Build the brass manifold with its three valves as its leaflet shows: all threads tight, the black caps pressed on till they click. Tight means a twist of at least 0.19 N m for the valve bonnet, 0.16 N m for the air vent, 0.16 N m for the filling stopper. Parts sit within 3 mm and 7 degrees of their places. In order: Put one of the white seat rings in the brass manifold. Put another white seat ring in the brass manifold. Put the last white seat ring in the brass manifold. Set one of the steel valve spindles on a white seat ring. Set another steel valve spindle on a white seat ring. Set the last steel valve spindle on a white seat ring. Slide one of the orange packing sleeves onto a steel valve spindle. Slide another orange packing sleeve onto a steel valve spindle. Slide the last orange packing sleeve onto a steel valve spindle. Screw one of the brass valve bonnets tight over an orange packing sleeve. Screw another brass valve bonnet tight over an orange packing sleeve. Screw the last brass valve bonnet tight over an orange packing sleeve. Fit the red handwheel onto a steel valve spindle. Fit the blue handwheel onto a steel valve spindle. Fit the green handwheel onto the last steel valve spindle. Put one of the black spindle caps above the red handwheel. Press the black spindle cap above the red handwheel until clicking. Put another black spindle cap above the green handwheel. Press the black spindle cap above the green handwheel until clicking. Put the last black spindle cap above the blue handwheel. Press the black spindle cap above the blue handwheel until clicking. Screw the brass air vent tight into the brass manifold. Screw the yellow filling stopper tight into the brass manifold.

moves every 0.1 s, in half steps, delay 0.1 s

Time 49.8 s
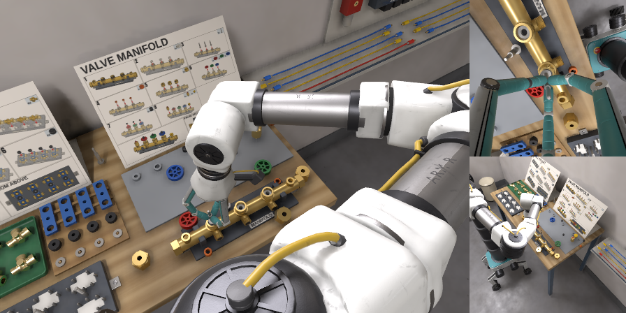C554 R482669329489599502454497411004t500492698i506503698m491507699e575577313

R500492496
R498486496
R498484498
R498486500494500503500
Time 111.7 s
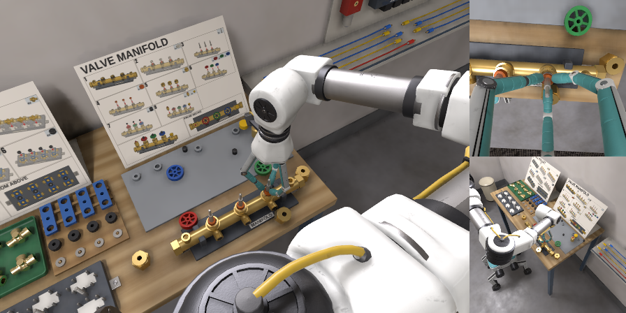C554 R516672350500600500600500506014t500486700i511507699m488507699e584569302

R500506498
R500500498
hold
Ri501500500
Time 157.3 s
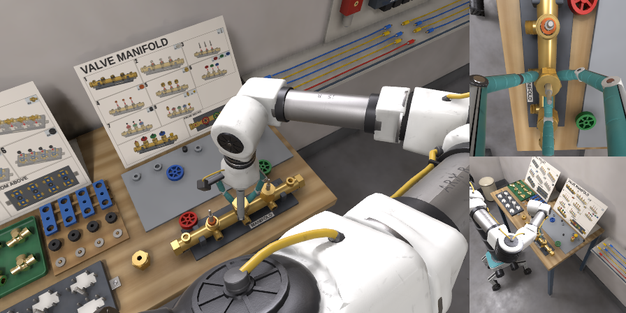C554 R499676340499600503509497600030t500478698i519511699m482511699e579578308

R496500496500646500500
R496500496500646500500t500517495i473486490m525483489
R496502496500648500500
R496502496500648500500
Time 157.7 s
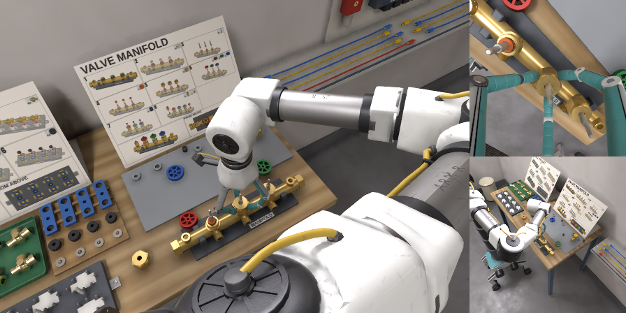C554 R499676340502600503578496563030t500479698i519511699m482512699e578579309

R496500496500648500500
R496500496500646500500
R496500496500646500500
R496500496500646500500
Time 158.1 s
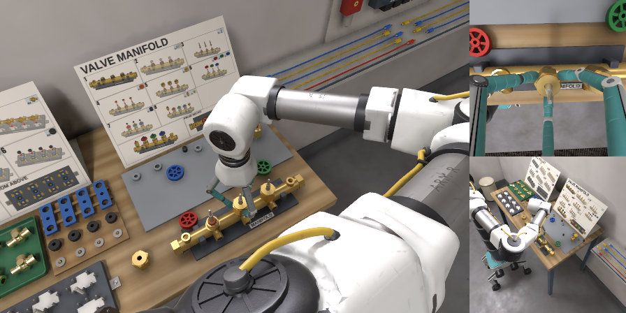C554 R499676340503600501599497488030t500479698i519511699m482511699e577581310

R496500498500646500500e502498498
R498500498500646500500
R498500498500646500500
R498500498500648500500i472487490
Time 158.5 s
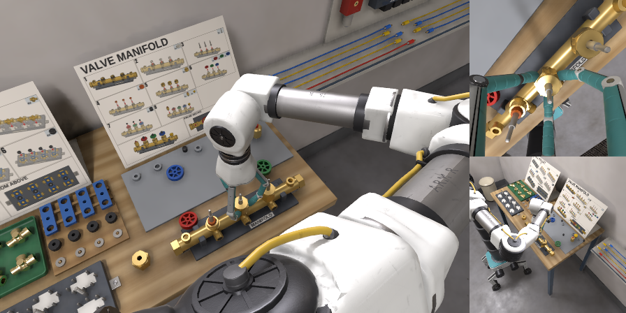C554 R498676340503600498561497421030t500479698i519511699m482511699e577582310

R498500498500648500500
R498500498500648500500
R498500498500646500500
R500500496500646500500
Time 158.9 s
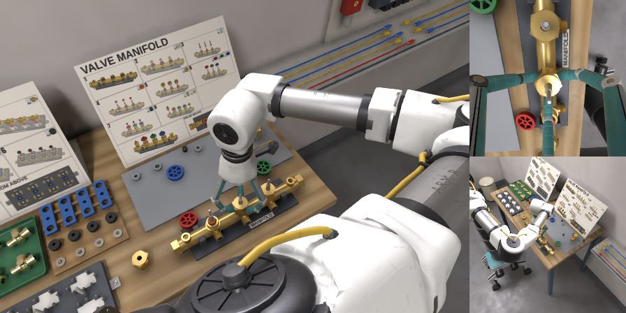C554 R498676340501600497485497401030t500478698i519511699m482511699e577582309

R500500496500646500500
R500500496500646500500t501517495i471487489m524483489
R500500496500646502500
R500500496500648502500
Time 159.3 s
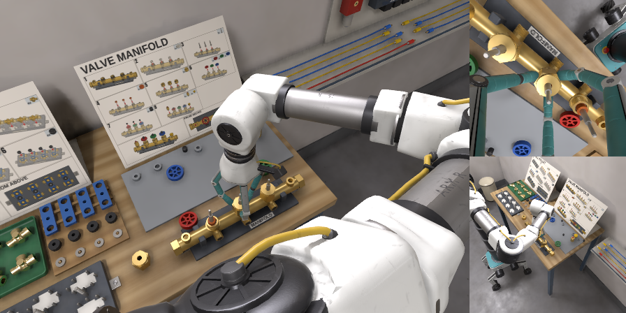C554 R499676340498600498419497442030t500478698i519511699m482511699e579581308

R500500496500640502500t501513496i478490492m519487492e509484491
R498500496498606500500t500504499i493497498m507496498
R498500496498564500500t500499500i501500500m500501500
Rt500499500i501501500m499501500
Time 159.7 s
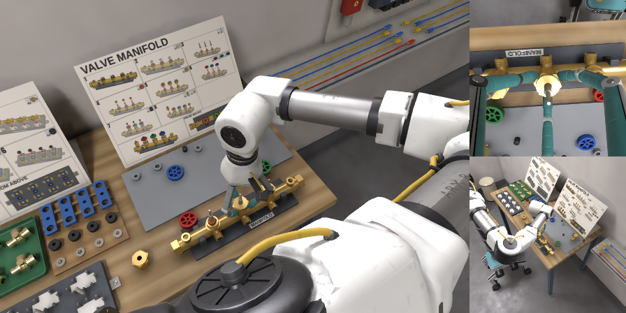C554 R499676340497600500401497512031t500477698i519511699m481511699e580580306

Rt500499500i501501500m499501500
Rt500498500i502502500m498501500
Rt500495500i505503500m495502500
Rt500495501i505503500m495502500
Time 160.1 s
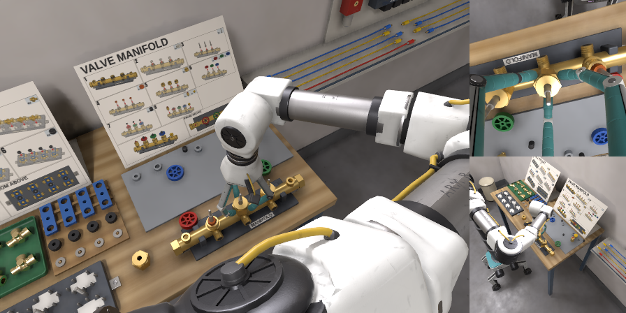C554 R498676340496600499403497525036t500475698i521512699m479513699e580580307

Rt500497501
R498496498502494498500
R498496496501484494500
R496494496503456492500
